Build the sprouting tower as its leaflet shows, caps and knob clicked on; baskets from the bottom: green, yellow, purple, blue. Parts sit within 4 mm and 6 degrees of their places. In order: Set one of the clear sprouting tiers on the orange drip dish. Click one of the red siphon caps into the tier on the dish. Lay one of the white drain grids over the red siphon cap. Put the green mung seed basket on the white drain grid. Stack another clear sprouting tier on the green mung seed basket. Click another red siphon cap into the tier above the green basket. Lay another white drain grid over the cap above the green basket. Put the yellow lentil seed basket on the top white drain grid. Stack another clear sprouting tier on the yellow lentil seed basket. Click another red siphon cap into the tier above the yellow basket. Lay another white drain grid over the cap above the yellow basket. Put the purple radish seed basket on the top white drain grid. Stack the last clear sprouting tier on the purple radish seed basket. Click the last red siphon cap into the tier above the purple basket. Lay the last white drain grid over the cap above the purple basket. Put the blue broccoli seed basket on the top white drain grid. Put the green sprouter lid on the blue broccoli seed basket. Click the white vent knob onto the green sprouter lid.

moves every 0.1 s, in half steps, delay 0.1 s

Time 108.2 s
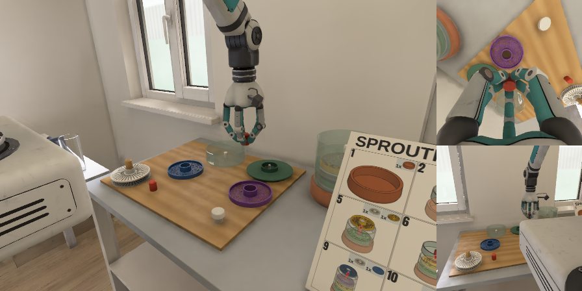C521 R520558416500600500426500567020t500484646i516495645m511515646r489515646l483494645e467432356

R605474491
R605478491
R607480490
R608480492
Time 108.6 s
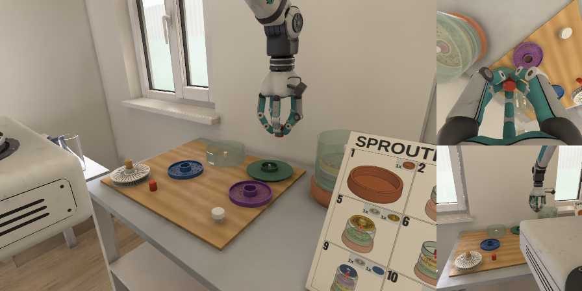C521 R543553415500600500426500567021t500484646i517495646m511515646r489515646l482495645e477438355

R608482492
R608488492m497497498r504494497
R605492491t500505497i497501499l503501499
R592498493i496501498m496497498r505493496l504501499
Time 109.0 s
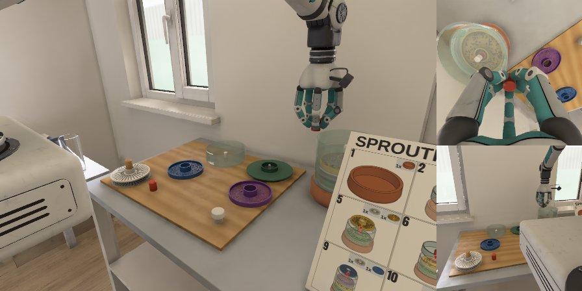C521 R567550413500600500426500567020t500484646i517495646m511515646r489515646l482495646e489451355

R580502494t500506497
R563508493
R543514495m497496498l504501498
R522514497
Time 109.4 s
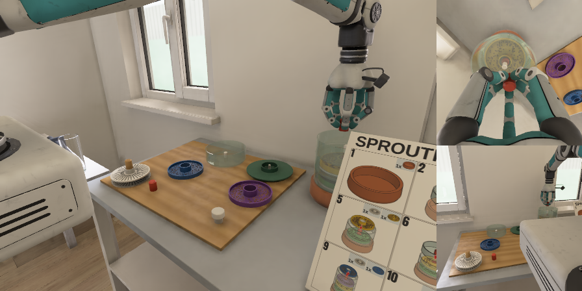C521 R583552412500600500426500567020t500484646i516495645m511516646r489515646l483495646e499469356

R508508497
Rt500504498i499500500m498498499r504494497l502500499
hold
hold
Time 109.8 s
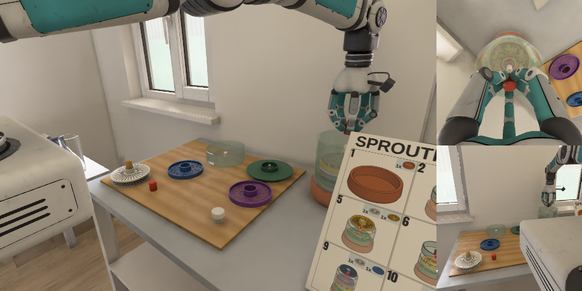C521 R585553412500600500426500567020t500484646i517495646m511516646r489515646l483494646e501476356

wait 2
R497496499
R496496501
Ri497501499r504494496
Rm497497498
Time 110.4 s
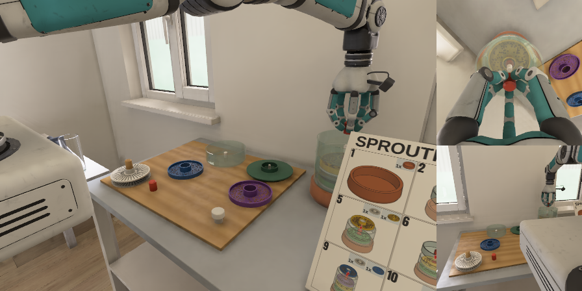C521 R585553412500600500426500567021t500484646i517494646m511516646r489515646l483494646e500475357

Rr504493496l503501499
R498500497t500506497i495502497m496495497r505492495l505501498
R499514496t500512493i487504492m491488492r510485490l513504493
R499528496t500519488i478507485m485481485r516478482l522507485
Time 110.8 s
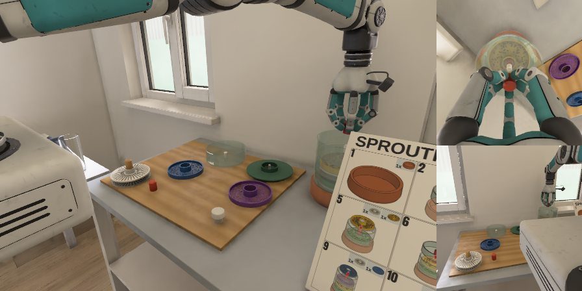C521 R585553412500600500426500567020t500484646i516495646m511515646r489515646l483494646e500475357

R499538496t500521487i476508484m484480483r517476480l524508483
R499542498t500517490i481506488m487484487r515480484l520506487
R499538498
R498530497i482506489m487484488
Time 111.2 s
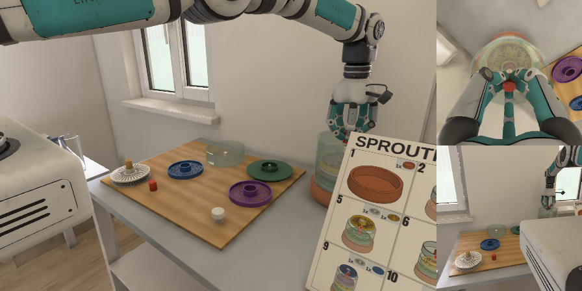C521 R585561412500600500426500567018t500485645i515495645m510514645r489514645l484495645e501479357

R498526497
R498524497
R497522499
R496526498t500518489i480506487m485483486r516478482l521506486
